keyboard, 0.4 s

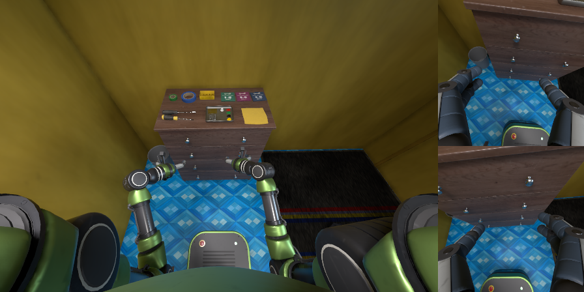R 102 702 420, -3 70 71, 100 0 3, 90, tips 0 -54 145, 12 53 146, -12 53 147. L -239 666 372, -2 69 72, 100 0 3, 97, tips 0 58 146, 12 -56 147, -12 -56 147. Base. Head 0 54. Camera 873, 0 81 58, 100 0 0

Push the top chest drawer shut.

R> d19 r10 s12 k1 x1
